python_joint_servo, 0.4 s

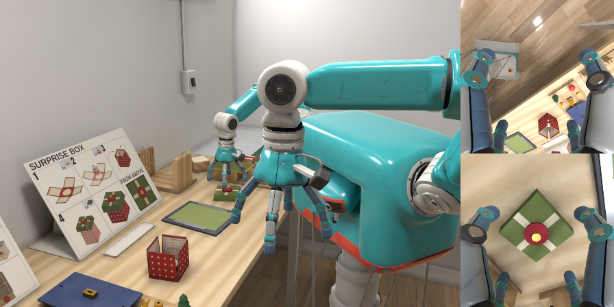R joints 80 129 -99 138 94 -65 50, 220 -488 70, 0 0 -100, 89 -46 0, 116, tips 0 -65 123, 64 0 123, 0 65 123, -67 0 124. L joints 143 73 -121 100 -49 87 91, 425 291 318, 1 0 -100, 64 77 1, 126, tips 0 70 123, 71 0 123, 0 -71 123, -71 0 123. Torso joints 369. Base. Camera 689 766 613, -34 -89 -31, -93 36 -1
right.servo_j([1.397, 2.258, -1.734, 2.409, 1.638, -1.131, 0.870])
right.gripper.move(0.116)
right.move_thumb(0.000, -0.065, 0.123)
right.move_index(0.064, 0.000, 0.123)
right.move_middle(0.000, 0.065, 0.123)
right.move_ring(-0.067, 0.000, 0.124)
left.servo_j([2.502, 1.266, -2.111, 1.738, -0.860, 1.514, 1.580])
left.gripper.move(0.126)
left.move_thumb(0.000, 0.070, 0.123)
left.move_index(0.071, 0.000, 0.123)
left.move_middle(0.000, -0.071, 0.123)
left.move_ring(-0.071, 0.000, 0.123)
torso.move(0.369)
base.move(0.000, 0.000, 0.000)

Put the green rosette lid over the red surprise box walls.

right.servo_j([1.310, 2.164, -1.831, 2.396, 1.496, -0.974, 0.962])
right.gripper.move(0.111)
right.move_thumb(0.000, -0.062, 0.123)
right.move_index(0.062, 0.000, 0.123)
right.move_middle(0.000, 0.062, 0.123)
right.move_ring(-0.062, 0.000, 0.123)
left.move_thumb(0.000, 0.070, 0.124)
left.move_middle(0.000, -0.070, 0.123)
